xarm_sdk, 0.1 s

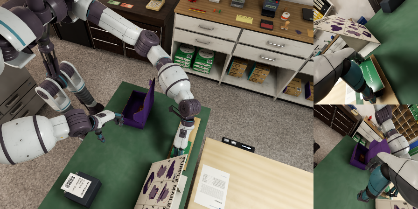R 466 -256 1015, 17 -3 -99, 20 98 1, 90, tips 22 3 153, 30 113 155, 5 113 155. L 812 -159 878, 17 1 -99, -3 100 1, 119, tips 21 13 152, 30 -129 153, 6 -129 154. Base. Camera 821 -627 1879, -19 56 -81, 94 35 3
right.set_servo_cartesian([465.8, -256.0, 1014.5, 179.7, 9.7, 168.1])
right.set_gripper_position(643)
right.move_thumb(21.5, 3.0, 153.4)
right.move_index(29.8, 113.4, 154.8)
right.move_middle(5.5, 113.3, 154.6)
left.set_servo_cartesian([812.3, -159.2, 878.4, 179.5, 9.7, -178.2])
left.set_gripper_position(850)
left.move_thumb(20.8, 12.6, 152.1)
left.move_index(29.7, -129.3, 153.5)
left.move_middle(6.1, -129.1, 154.4)
base.move(0.0, 0.0, 0.0)

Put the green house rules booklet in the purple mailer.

right.set_servo_cartesian([466.1, -256.1, 1014.6, 179.7, 9.7, 168.1])
right.set_gripper_position(639)
right.move_thumb(21.4, 3.1, 153.4)
right.move_index(29.7, 113.6, 154.8)
right.move_middle(5.4, 112.6, 153.9)
left.set_servo_cartesian([812.3, -159.2, 883.4, 179.6, 9.7, -178.2])
left.set_gripper_position(760)
left.move_thumb(21.2, -4.3, 156.1)
left.move_index(29.6, -118.5, 156.4)
left.move_middle(6.0, -123.9, 155.1)
base.move(0.1, -0.1, 0.0)
